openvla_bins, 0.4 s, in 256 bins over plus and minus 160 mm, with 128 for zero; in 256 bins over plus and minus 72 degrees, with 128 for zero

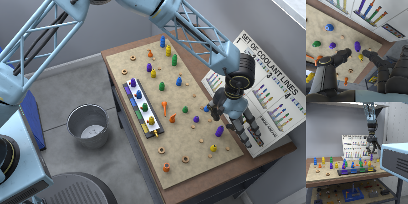R 268 73 970, 4 58 81, 73 54 -42, 31, tips 0 -28 176, 30 124 157, 0 26 178, -30 122 159. Base. Camera 957, 0 -56 -83

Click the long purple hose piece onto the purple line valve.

128 140 137 128 128 128 52 128 128 128 128 128 128 128 128 128 128 128 128 128 128 128
